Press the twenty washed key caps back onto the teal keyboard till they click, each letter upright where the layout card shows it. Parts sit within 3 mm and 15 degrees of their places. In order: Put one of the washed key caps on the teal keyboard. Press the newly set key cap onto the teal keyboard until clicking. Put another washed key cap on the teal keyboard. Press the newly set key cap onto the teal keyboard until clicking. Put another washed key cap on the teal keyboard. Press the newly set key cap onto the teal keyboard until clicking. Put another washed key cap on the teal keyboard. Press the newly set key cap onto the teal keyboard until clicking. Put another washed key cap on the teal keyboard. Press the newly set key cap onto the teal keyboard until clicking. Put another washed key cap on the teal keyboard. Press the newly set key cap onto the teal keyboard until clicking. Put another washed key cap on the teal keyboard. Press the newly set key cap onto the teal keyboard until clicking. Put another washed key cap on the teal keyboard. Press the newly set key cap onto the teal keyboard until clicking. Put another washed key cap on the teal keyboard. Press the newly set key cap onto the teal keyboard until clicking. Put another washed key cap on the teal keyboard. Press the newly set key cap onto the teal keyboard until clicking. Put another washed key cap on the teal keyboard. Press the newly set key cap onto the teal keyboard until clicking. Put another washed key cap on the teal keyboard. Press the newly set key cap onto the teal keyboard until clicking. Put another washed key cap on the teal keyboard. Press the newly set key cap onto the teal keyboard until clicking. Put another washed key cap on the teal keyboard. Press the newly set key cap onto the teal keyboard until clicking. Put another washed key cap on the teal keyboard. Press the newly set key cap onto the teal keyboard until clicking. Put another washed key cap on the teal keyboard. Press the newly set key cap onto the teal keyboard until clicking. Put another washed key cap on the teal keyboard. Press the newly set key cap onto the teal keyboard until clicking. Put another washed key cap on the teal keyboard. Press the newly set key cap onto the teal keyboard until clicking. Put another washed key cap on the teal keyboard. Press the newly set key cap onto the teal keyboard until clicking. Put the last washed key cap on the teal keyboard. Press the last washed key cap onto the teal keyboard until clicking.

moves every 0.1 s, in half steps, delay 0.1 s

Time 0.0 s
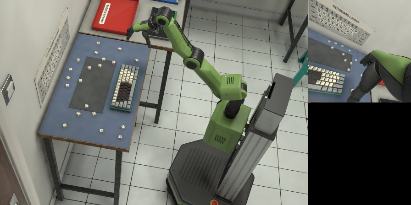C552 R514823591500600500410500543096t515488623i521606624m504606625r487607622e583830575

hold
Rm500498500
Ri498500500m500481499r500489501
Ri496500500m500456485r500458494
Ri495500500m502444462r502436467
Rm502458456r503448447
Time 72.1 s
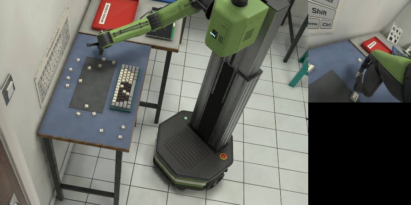C552 R466873620499600506479494598005t518532607i518560609m507545562r490544555e539817627

R523500492502462501500
R524502490502460501500
R525502488503460499500
R525502488503462499500
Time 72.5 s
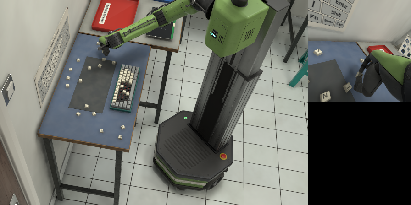C552 R471873618496600506452493587005t518532607i518560609m507545562r490544555e546816636

R524502490502462501500
R524500490502462501500
R525500488502460501500
R526500489503460499500
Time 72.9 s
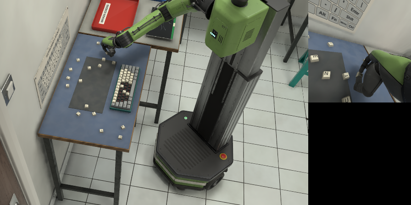C552 R475873617495600507432492573005t518532607i518560609m507545562r490544555e551814643

R526500489503462499500
R526498487503462499500
R527498488503462499500
R526498489501460498500
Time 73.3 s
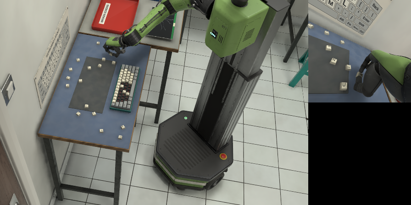C552 R480872614493600507414491550005t518532607i518560609m507545562r490544555e555808651

R525498488501460498500
R525498488501462498500
R525498488501462498500
R526496487502460496500
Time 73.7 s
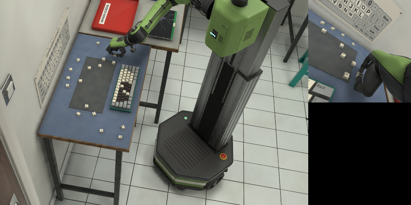C552 R486871612492600506402491520005t518532607i518560609m507545562r490544555e556797660

R526496487502460496500
R525496488502462496500
R523496487502462496500
R523496487501462494500
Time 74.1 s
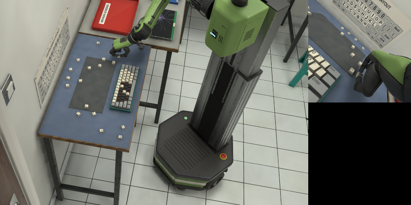C552 R490871609493600506400493495005t518532607i518560609m507545562r490544555e554789664

R523496487501462494500
R521494486503462495500
R519494486504462493500t499503498i501494496
R519494486502460492500
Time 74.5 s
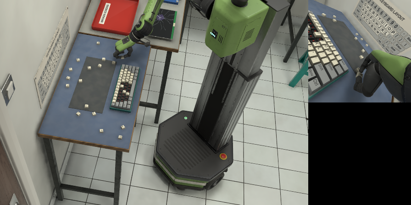C552 R495869606495600506407498464005t518532607i518560609m507545562r490544555e545776666

R519496486502460492500
R519496486502462492500
R519496486504462493500
R519496486504462493500
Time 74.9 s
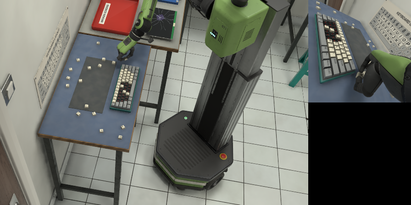C552 R499869603499600507421503439005t518532607i518560608m507545562r490544555e536767664

R519498486502462492500
R516500488502468492500
R511500492501478494500
R506500497499488497500
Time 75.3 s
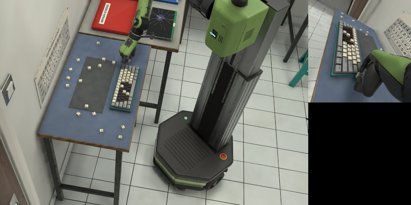C552 R503868600502600509439508421005t518532607i518560608m507545562r490544555e529761660

hold
hold
hold
hold
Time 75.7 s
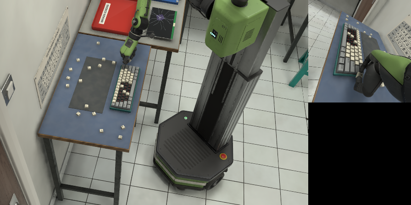C552 R504868600502600509442508419005t518532607i518560608m507545562r490544555e529761660

B500500506
B500500519
R501498498 B500500535
B500500549
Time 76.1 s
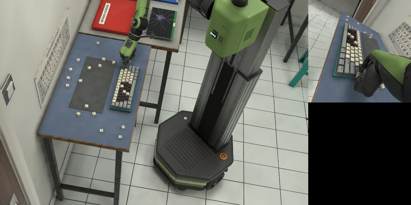C552 R503868596502600509444508417005t518532607i518560608m507545562r490544555e525761655

B500500561
R499498497 B500500569
R501498498 B500500574
B500500574
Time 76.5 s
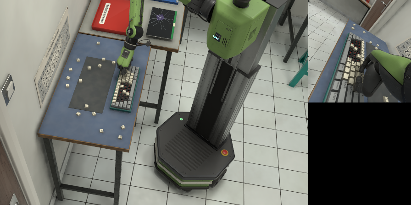C552 R500868574500600509460508409005t518532607i518560608m507545562r490544555e510760635

B500500571
B500500564
B500500555
B500500541
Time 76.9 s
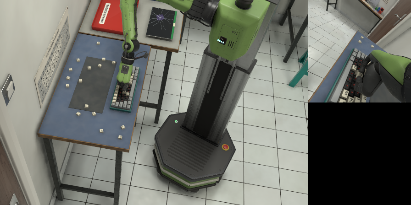C552 R501868550498600509479508403005t518532607i518560608m507545562r490544555e500760612

B500500527
R501500503
R500502504500500500500
hold
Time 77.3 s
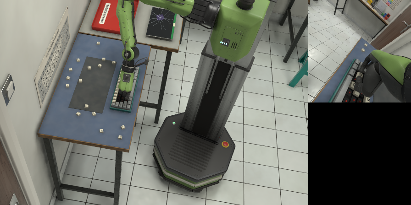C552 R503868542498600509486509401005t518532607i518560608m507545562r490544555e498761607

R500500500
hold
hold
R500504500
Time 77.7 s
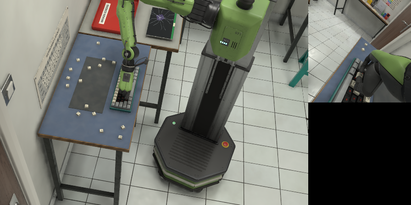C552 R503868542498600509486508401005t518532607i518560608m507545562r490544555e498761607

R500510500e500510500
R500516500e500516500
R500512500e500512500
hold
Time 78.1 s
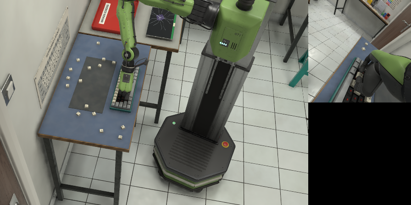C552 R503870543498600509486508401005t518532607i518560608m507545562r490544555e498762607

hold
R500502500496500500500
R500508500489500499500t500504497i501494498
R499510502488502498500
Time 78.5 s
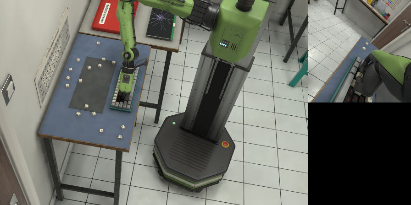C552 R503871542498600507486506401005t518532607i518560608m507545562r490544555e500766610

R501508503489502499500
R502506501493500501500
R500504500496500500500
hold
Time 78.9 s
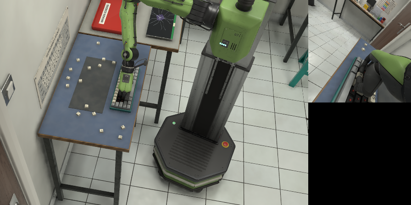C552 R503873542499600500485500401005t518533606i519560609m507545562r490544555e503770615

hold
R500500500
hold
Rt499503498i500495497
Rt500501499i500498499
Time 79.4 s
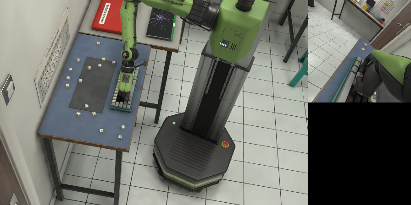C552 R503873543499600500485499401005t518533606i519560609m507545562r490544555e504770615

Rt500499500i500501500
Rt500497501i500502500
Rt500496500i500504500
Ri500505500m500499502r500499502
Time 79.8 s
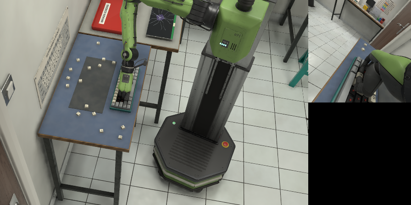C552 R503873543499600500485499401007t518531607i518561609m507545562r490544555e504770615

Rt500499500i500503499m500498507r500499505
Rm500499508r500499505
Rm500499507r500499505
R501496498503500499500m500500505r500499505
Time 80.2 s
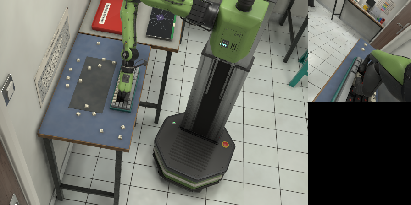C552 R503873543499600500485499401010t518529607i518565608m507543568r490542559e504770615

R501494498506500501500m500500504r500499504
R504496505510504510500r500499504
R504500514513510518500r500499502
R507498520514512521500
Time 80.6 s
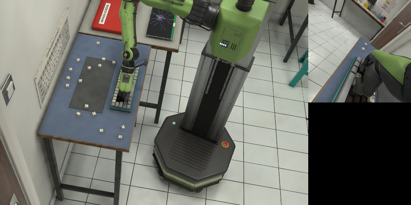C552 R503872543496600504484503401010t518529607i518565608m507543574r490541565e502769614

R508496523514510521500
R506500515
R499504506502500501500
R495506502499496490500
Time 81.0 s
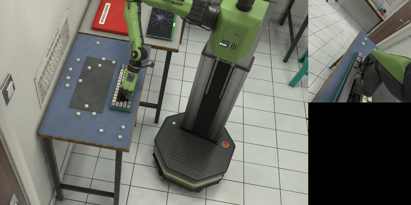C552 R504872547484598513476509403010t518529607i518565608m507543574r490540566e506772618

R493508501499492486500
R493510501495490484500i499500500
R495510502493492483500
R494510503492492482500i499502502
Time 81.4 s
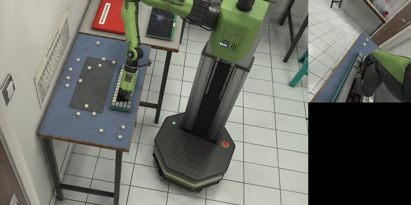C552 R503873547492599510482508402009t518529607i518563606m507543574r490540566e502768614

R494508503492492482500
R494506506493492483500i499503504
R495504509495492484500i499504505
R496504507497494489500i498504505
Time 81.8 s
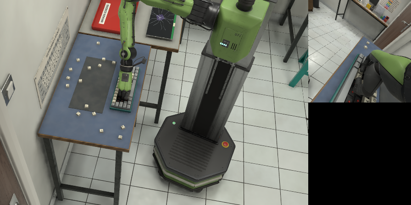C552 R503874546506600502490503401009t518529607i518562605m507543574r490540566e501767612

Ri498505505
Ri498505505
Ri498506505
R497504505503500499500i498506506
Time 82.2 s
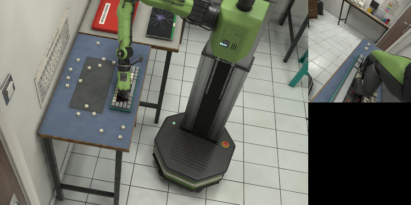C552 R503874546509600500492501400009t518529607i518563606m507543574r490540566e501767612

R499498502500496491500
R498490499501490482500i498507506
R498484499501488478500
R494482499504488477500t499497500i498509502
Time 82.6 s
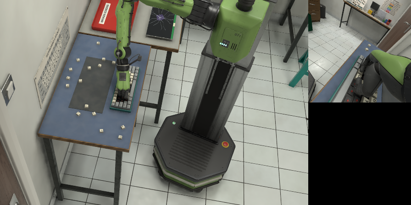C552 R503873546515599500495501400010t518529607i517565610m507543574r490540566e499765610

R476480507501490482500t499493500i499507498
R455482519498492487500i500503496
R437490541495496493500i501499496
R428498561496498498500
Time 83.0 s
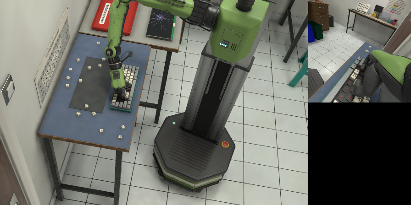C552 R499869548528596502503501400020t517523607i516574610m507543574r490540566e496761604

R431504576496500503500
R439506583498500504500
R449510588501502507500
R456512592501504510500
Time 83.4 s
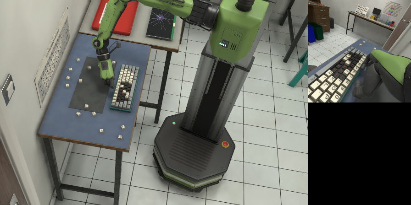C552 R483870565527596499503498400021t517522607i517572608m507543574r490540566e499765610

R462512595500504512500
R465510597499504513500
R469510599501504514500
R471506598502506513500
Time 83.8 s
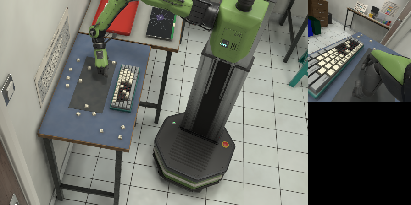C552 R474872585519598498500498400021t517522607i517572608m507543574r490540566e505769617

R474506597503506515500
R479510596502506517500
R491516575500506516500
R500518550500506512500
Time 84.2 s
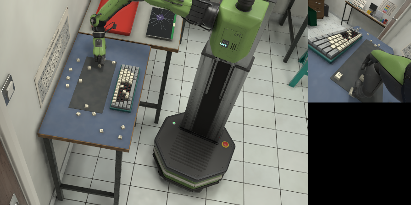C552 R469874606508600499496499400021t517522607i517572608m507543574r490540566e511774624

R503514524501504507500
R501506507
hold
hold
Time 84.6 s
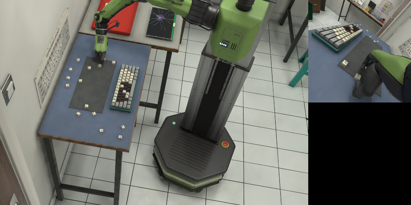C552 R469876610503600498494499400021t517522607i517572608m507543574r490540566e513776625

hold
hold
R501502498t500505500i500495500
R503506499501500503500
Ri500495500
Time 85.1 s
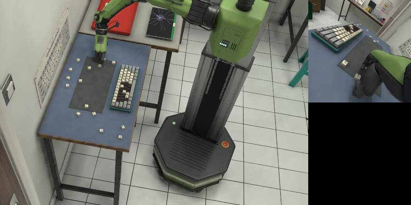C552 R469877610503600499494499400015t517525607i517568608m507543574r490540566e513776625

R503504499i500497500
R501508498501502503500t500501500
R501514498502502505500t500499500
R500512500502500505500t500500499i500497499m500500499r500500499
